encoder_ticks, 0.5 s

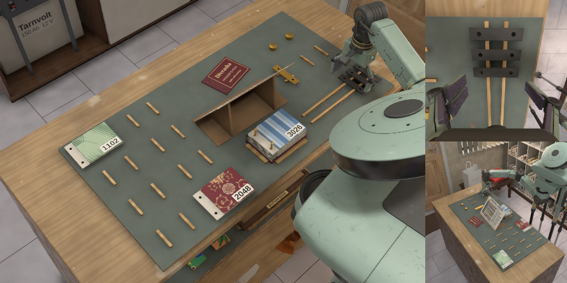R joints 107 100 -81 81 -81 100 -108, 466 -525 56, 0 1 -100, -99 10 0, 108. Torso joints 600. Base. Camera 31 569 1198, 41 -44 -80, -74 -68 -1
3262,3182,1122,2968,1123,3187,815,108,600,0,0,2048

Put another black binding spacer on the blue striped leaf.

3252,3173,1109,2936,1104,3173,787,108,600,0,0,2048
